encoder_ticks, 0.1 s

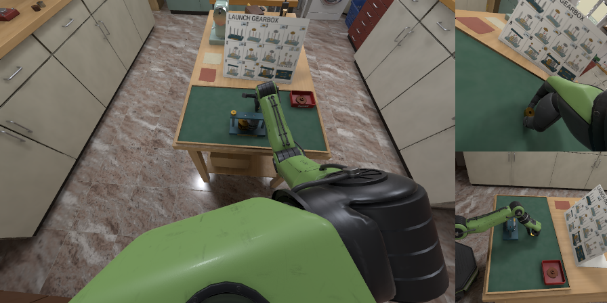R joints 26 17 79 -72 26, 618 -333 24, 0 0 -100, 87 -49 0, 9, tips 15 30 124, 16 64 125, 6 43 72, -10 41 64. Torso joints 685. Base. Camera 110 -18 639, 43 -13 -89, -29 -96 0
2346,2244,2949,1224,2346,9,15,30,124,16,64,125,6,43,72,-10,41,64,685,0,0,2048

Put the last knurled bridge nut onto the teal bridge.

2346,2244,2949,1225,2346,0,16,40,122,17,54,123,6,43,69,-10,41,62,685,0,0,2048
